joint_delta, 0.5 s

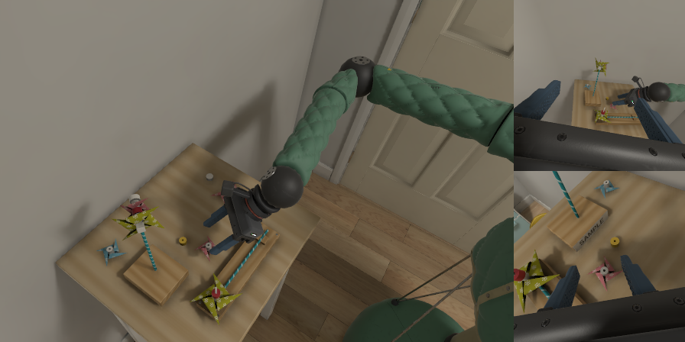R joints 80 27 -85 111 -134 64 56, 785 126 64, 58 41 -70, 58 -82 0, 62. L joints 23 37 32 144 -108 88 8, 549 407 342, 88 -43 -19, -44 -90 -1, 110. Torso joints 545. Camera 624 473 782, 14 -61 -78, -94 -32 8

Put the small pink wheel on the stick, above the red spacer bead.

R497501499499497498500500 L500500500500500500500500
